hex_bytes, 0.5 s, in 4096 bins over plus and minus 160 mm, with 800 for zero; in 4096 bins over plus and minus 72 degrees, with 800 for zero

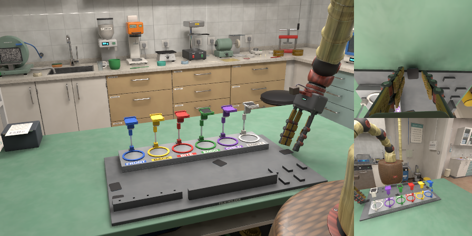R 378 440 950, -37 92 -14, 35 -1 -94, 43. Base. Camera 483, -1 34 94, 100 3 0

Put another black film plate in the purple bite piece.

8117FE800800800800AC7800800800
